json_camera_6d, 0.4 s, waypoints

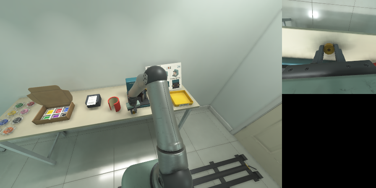R -67 168 886, 0 73 68, -93 25 -26, 28. Base. Head -11 43. Camera 742, 0 -73 -68
{"arm": {"position": [-0.067, 0.168, 0.886], "rotation": [0.360, 0.636, -0.683, -0.933, 0.245, -0.263], "gripper": 0.028}, "base": [0.000, 0.000, 0.000], "head": [-0.199, 0.751]}

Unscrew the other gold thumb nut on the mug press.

{"arm": {"position": [-0.066, 0.169, 0.887], "rotation": [0.363, 0.635, -0.682, -0.932, 0.247, -0.266], "gripper": 0.045}, "base": [0.000, 0.000, 0.000], "head": [-0.199, 0.751]}
